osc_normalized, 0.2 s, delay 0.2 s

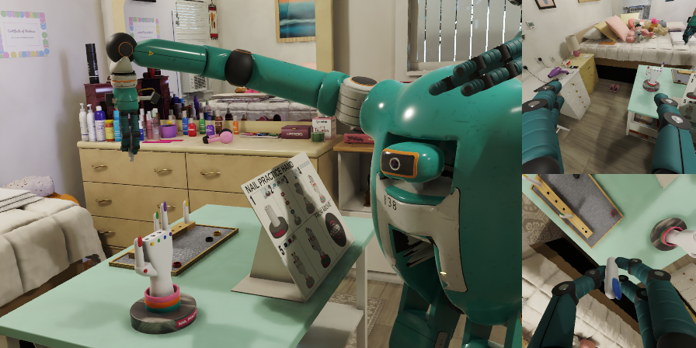R 471 -592 346, 0 -9 -100, 20 98 -9, 0, tips 0 -8 144, 12 16 147, -12 -1 143. L 356 230 509, 73 -57 -37, -65 -74 -15, 126, tips 0 75 145, 12 -74 147, -12 -74 147. Base. Camera 969 648 564, -57 -79 -23, -80 59 -5

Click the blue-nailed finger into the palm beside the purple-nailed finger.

[0.085, 0.275, -0.066, 0.020, 0.017, -0.023, 1.00, 0.000, 0.000, 0.000, 0.000, 0.000, 0.000, 0.000, 0.000, 0.000, 0.000, 0.000, 0.000, 0.000, 0.000, 0.000, -1.00, 0.000, 0.000, 0.000, 0.000, 0.000, 0.000, 0.000, 0.000, 0.000, 0.000, 0.000, 0.000]
